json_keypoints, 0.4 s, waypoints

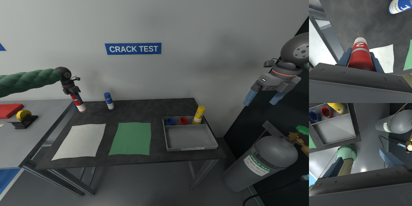R 480 -477 403, 0 0 -100, 0 -100 0, 110. L 830 537 187, 0 1 -100, -48 -88 -1, 51. Base. Camera 145 -5 697, 77 -5 -64, -6 -100 0
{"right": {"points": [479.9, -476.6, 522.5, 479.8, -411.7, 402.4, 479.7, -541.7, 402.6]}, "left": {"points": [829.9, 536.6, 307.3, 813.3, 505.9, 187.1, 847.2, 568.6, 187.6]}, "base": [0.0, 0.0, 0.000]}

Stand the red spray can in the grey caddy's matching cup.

{"right": {"points": [481.0, -477.0, 521.4, 480.7, -412.2, 401.4, 480.6, -542.2, 401.5]}, "left": {"points": [814.7, 432.9, 307.3, 799.9, 406.5, 187.3, 829.2, 460.3, 187.4]}}
